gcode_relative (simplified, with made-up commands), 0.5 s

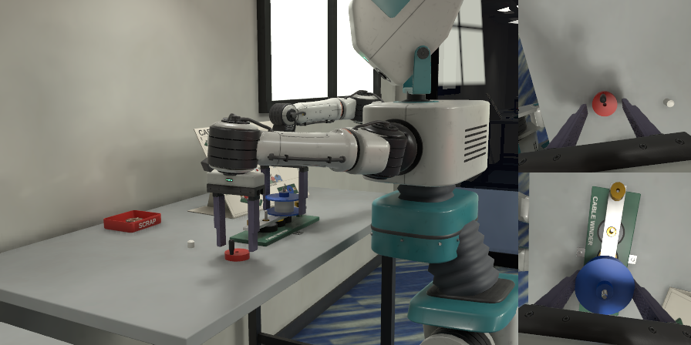R 448 -20 55, 0 0 -100, 100 8 0, 101. L 382 277 35, 0 0 -100, 100 8 0, 76. Base. Camera -409 1271 394, 58 -80 -15, -81 -59 -2

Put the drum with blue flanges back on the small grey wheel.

T1 G91 G1 X0.1 Y0.0 Z-0.5 A0.0 B0.0 C0.5 S126.5
T2 G91 G1 X-0.1 Y0.0 Z-19.5
